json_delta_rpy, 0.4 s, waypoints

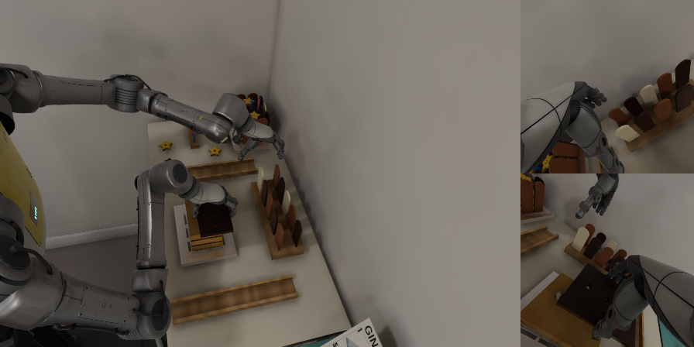R 537 -3 166, 0 0 -100, 98 -20 0, 93, tips 10 -4 134, 25 104 135, 7 105 135, -11 105 132. L 752 107 210, -1 0 -100, -98 20 1, 104, tips 8 15 130, 25 -117 132, 7 -118 133, -11 -118 128. Base. Camera 314 -623 1105, 34 56 -75, 90 -44 8

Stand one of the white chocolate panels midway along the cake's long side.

{"right": {"position": {"x": -16.7, "y": 44.1, "z": -3.5}, "rotation": {"roll": 0.3, "pitch": 0.3, "yaw": 0.0}, "grip": 0.75, "thumb": {"thumb_x": 1.0, "thumb_y": 39.2, "thumb_z": -0.3}, "index": {"index_x": -1.3, "index_y": -21.1, "index_z": 1.1}, "middle": {"middle_x": -0.3, "middle_y": -10.3, "middle_z": -0.3}, "ring": {"ring_x": -0.1, "ring_y": -5.8, "ring_z": 0.8}}, "left": {"position": {"x": 11.3, "y": 4.5, "z": 0.9}, "rotation": {"roll": -0.1, "pitch": -0.6, "yaw": 0.0}, "thumb": {"thumb_x": -0.5, "thumb_y": 0.0, "thumb_z": -0.1}, "middle": {"middle_x": -0.2, "middle_y": -0.2, "middle_z": -0.8}}, "base": {"forward": -0.1, "left": -0.1, "turn_left": 0.0}}
